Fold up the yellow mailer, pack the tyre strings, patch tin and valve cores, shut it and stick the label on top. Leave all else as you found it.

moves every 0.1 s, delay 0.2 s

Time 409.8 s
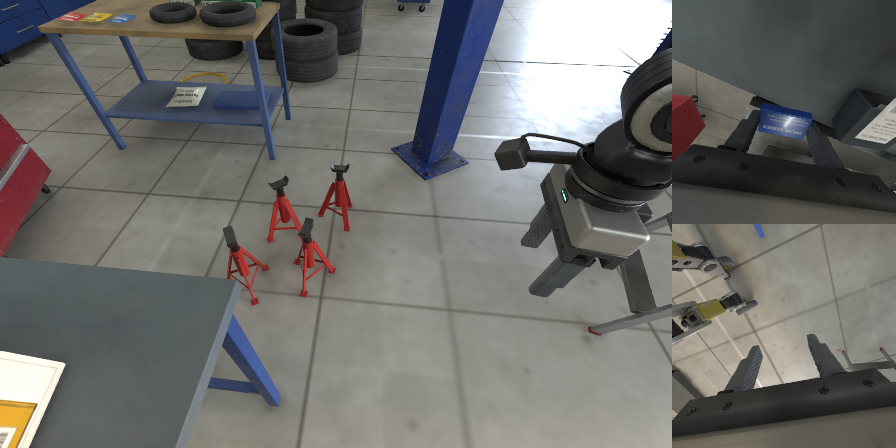C549 R563584303500600500525500597063e623520265 L311592265473596496514500401065e373525214 E500549

L520484548
L526487547500501500500
L530491545
L535495542
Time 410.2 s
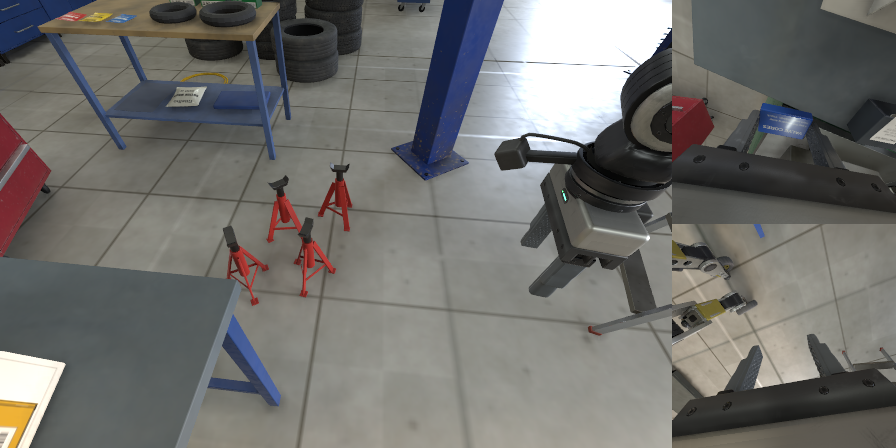C549 R563584303500600500525500597063e623520265 L317584286473596496513500401065e371528227 E500549

L539498539500501500500
L542501535
L545503532
L548505527
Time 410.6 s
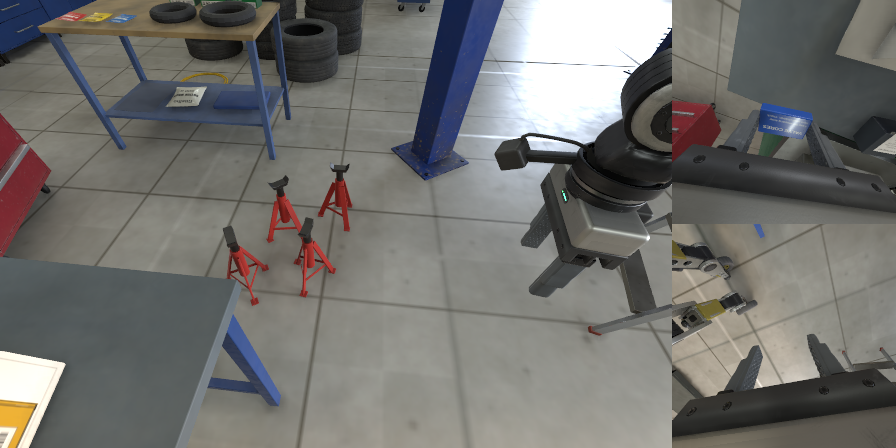C549 R563584303500600500525500597063e623520265 L332581304473596496512500401065e371531238 E500549

L550505523500501500500
L551505519
L552505516e503503517
L553506514e504502518
